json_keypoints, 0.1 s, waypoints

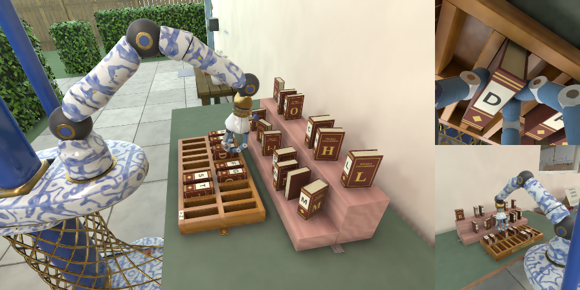R 551 43 943, -23 5 -97, 1 -100 -5, 18, tips 0 -27 146, 7 10 142, -8 9 142. Base. Camera 430 -666 1430, 8 83 -55, 99 -14 -7
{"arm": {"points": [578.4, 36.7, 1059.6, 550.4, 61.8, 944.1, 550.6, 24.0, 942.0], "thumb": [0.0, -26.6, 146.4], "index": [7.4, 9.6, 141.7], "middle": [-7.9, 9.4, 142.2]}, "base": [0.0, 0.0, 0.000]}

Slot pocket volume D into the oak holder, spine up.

{"arm": {"points": [578.6, 36.6, 1040.5, 550.8, 62.8, 925.0, 551.0, 23.1, 922.8], "thumb": [0.0, -27.5, 146.4], "index": [8.3, 9.8, 141.8], "middle": [-8.9, 9.8, 142.2]}, "base": [0.3, 0.0, 0.001]}
